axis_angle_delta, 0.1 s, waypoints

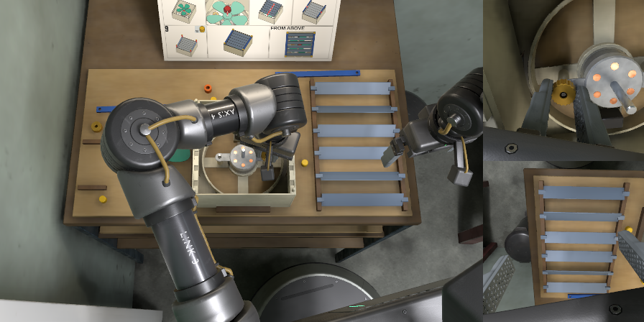R 355 -127 256, 0 0 -100, 0 100 0, 110. L 476 109 74, 0 0 -100, 56 83 0, 24. Base. Camera 168 260 1045, 30 -9 -95, -25 -97 1

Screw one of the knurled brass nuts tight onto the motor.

right position: 0.0 0.1 0.0
left position: 0.0 0.1 0.0; rotation: 0.00 0.00 -1.00 44.0; gripper: 0.0
base: 0.0 0.0 0.0
